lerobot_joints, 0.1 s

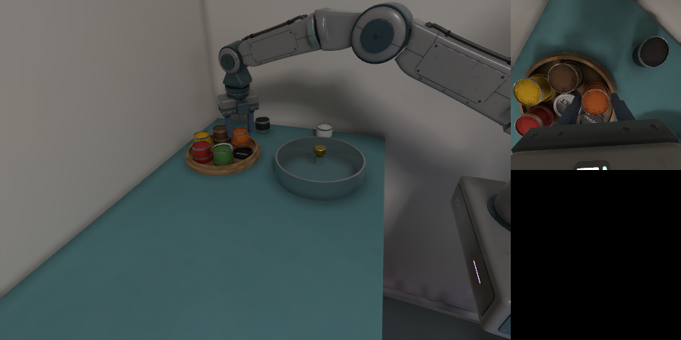R joints 11 60 2 47 -7 68 39, 762 -139 919, 8 -9 -99, -73 -68 1, 57. Torso joints 501. Base. Camera 402 565 1294, 34 -76 -55, -92 -38 -5
{"j1.pos": 10.5, "j2.pos": 60.2, "j3.pos": 1.9, "j4.pos": 46.8, "j5.pos": -6.6, "j6.pos": 67.8, "j7.pos": 39.4, "grip.pos": 51, "t1.pos": 500.7, "forward.pos": 0.0, "left.pos": 0.0, "turn_left.pos": 0.0}

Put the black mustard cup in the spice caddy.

{"j1.pos": 10.6, "j2.pos": 59.1, "j3.pos": 0.7, "j4.pos": 41.9, "j5.pos": -5.7, "j6.pos": 74.2, "j7.pos": 43.4, "grip.pos": 51, "t1.pos": 500.8, "forward.pos": 0.0, "left.pos": 0.0, "turn_left.pos": 0.0}
